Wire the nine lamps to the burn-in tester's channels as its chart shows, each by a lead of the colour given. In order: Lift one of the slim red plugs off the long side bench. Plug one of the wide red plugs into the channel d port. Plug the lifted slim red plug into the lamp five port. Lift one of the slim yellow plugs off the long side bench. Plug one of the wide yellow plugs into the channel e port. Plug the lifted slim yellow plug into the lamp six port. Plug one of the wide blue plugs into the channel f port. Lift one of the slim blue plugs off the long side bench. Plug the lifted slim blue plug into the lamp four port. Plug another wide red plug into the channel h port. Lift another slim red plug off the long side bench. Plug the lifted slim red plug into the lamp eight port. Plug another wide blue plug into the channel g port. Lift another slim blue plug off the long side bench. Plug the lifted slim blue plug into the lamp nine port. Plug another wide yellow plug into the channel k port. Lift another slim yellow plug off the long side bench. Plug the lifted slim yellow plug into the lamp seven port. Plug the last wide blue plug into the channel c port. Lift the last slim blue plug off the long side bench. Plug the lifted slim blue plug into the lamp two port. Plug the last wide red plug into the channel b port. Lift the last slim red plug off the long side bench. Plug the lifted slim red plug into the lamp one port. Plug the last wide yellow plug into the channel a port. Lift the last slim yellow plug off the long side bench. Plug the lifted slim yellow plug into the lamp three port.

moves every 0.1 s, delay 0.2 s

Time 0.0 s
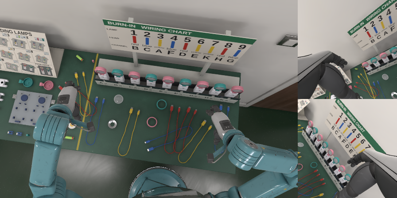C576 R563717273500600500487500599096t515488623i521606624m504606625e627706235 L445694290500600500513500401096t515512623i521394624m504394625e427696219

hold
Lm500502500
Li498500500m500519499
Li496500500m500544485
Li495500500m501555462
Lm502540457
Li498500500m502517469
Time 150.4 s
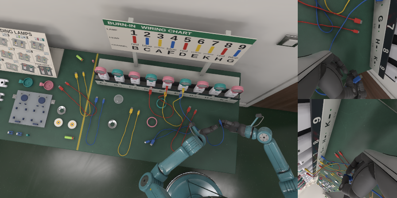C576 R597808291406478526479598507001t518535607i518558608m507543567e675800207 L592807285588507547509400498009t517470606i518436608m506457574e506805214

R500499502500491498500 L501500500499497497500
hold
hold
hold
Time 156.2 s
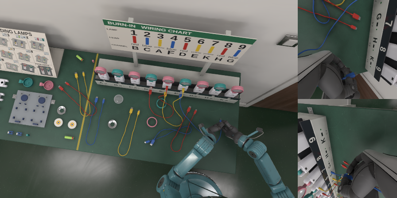C576 R598808292430485569488599509009t519530607i518563607m507544566e668809196 L601808289581510557514401496001t518465606i519443608m507456563e528812210

Ri500501500m499500504
Ri500498501
Rt498500499m500500502
Rt498501499
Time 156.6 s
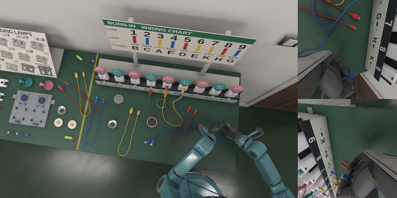C576 R598808292430486569488599508016t518525606i517568607m506544573e668809196 L601808289581510557514401496001t518465606i519443608m507456563e528812210

Rt499501499
Rt499502499 L499500500
R502501498 L494496501500500501500
R504501496 L486490503500500503500
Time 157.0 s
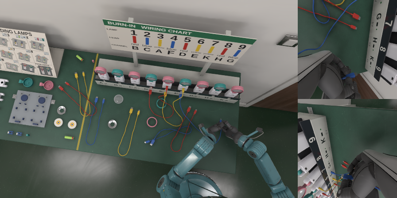C576 R598808292430485569488599508014t517526606i517567608m506544574e668809196 L601808289581510557514401496001t517465606i519443608m507456563e528812210

R510502492t500501501e502504488 L473481507501500505500
R513503491t501501501e500506484 L461473510501500506500e488493513
R509503501e498502494 L453468510500501507500e496493514
R502503516 L450466511500501508500e494490519
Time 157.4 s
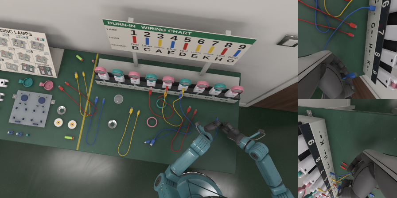C576 R602808289430486570488599508013t516528606i517566608m506544574e668810191 L590801292580514558521402495001t517465606i519443608m507456563e523809214

R494501534 L448465512500500508500
R487501545e487484540 L447465512500500508500e470477527
R484500548e484479543 L448465512500501508500e466473527
R485500545500500500500e481478538 L448465512500501508500e469471524
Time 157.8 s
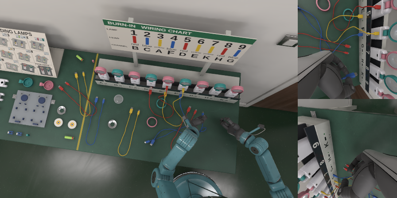C576 R600809301429485569488599509012t517528606i517566608m506544574e665806202 L568787297579523557532405495001t517465606i519443608m507456563e516803224

R489500533 L448464511500500508500e462466520
R493500520 L448464511500500508500e447456514
R496500509 L448465511500501508500e440447506
L448466511500501509500e444443498
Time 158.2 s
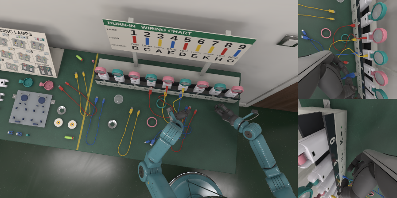C576 R595809316429485569487599509012t517528606i517566608m506544574e658799214 L545772302576533557543410495001t517465606i519443608m507456563e499788232

L447470513500501511500e454445494
L446476515500501514500e467451494
L444483517501501519500e479460496
L443489519501501523500e489470499
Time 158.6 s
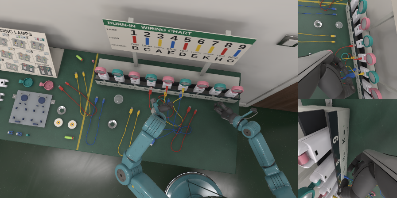C576 R595809317429485569488599509012t517528606i517566608m506544574e658799215 L523760308570545555557418494001t517465606i519443608m507456563e479765231

L443494520501501526500e495477503
L444496521501501527500
L450501520501501526500
L460507518501500524500
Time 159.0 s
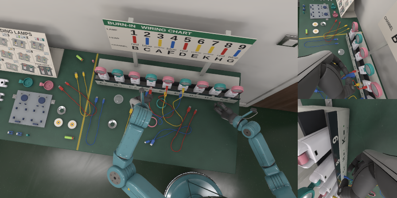C576 R595809317429485569488599508012t517528606i517566608m506544574e658799214 L497757316551566554582443492001t517465606i519443608m507456563e476754232

L481522513501500522500
L502537509501501519500
L519549506500501517500t502493497m500499499
L527555504500500515500
